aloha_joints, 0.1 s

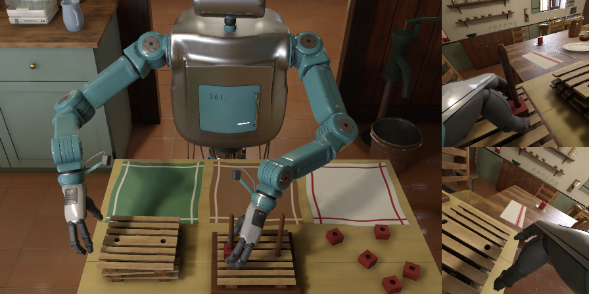R joints 62 52 -38 84 62 -66 27, 633 -351 888, 1 25 -97, 100 -7 -1, 92, tips 15 -8 124, 21 97 127, 4 101 125. L joints 75 17 -65 74 46 -53 64, 664 -1 862, 0 -50 -87, -100 0 0, 53, tips 15 -14 124, 21 -80 125, 5 -84 125. Torso joints 228. Base. Camera 1398 -28 1779, -78 0 -62, 0 100 0
[1.304, 0.298, -1.142, 1.292, 0.809, -0.928, 1.116, 0.55, 0.015, -0.014, 0.124, 0.021, -0.080, 0.125, 0.005, -0.084, 0.125, 1.078, 0.906, -0.666, 1.470, 1.076, -1.151, 0.476, 0.96, 0.015, -0.008, 0.124, 0.021, 0.097, 0.127, 0.004, 0.101, 0.125, 0.228, 0.000, 0.000, 0.000]

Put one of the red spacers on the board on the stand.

[1.303, 0.297, -1.142, 1.291, 0.810, -0.927, 1.115, 0.55, 0.015, -0.014, 0.124, 0.021, -0.080, 0.125, 0.004, -0.082, 0.125, 1.079, 0.906, -0.666, 1.469, 1.076, -1.151, 0.476, 0.96, 0.015, -0.008, 0.124, 0.021, 0.100, 0.125, 0.004, 0.102, 0.125, 0.228, 0.000, 0.000, 0.000]
